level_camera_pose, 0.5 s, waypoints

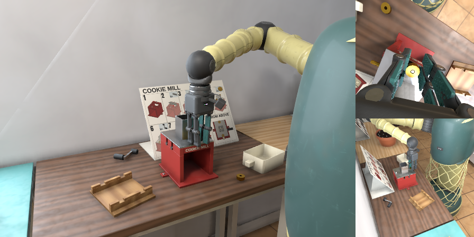R 65 314 782, -1 100 0, -78 0 -62, 26. Base. Camera 469, 0 30 95, 100 1 0
R516578446499600500422500438026 B500500500

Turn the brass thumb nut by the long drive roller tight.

R516578445499600500412500452012
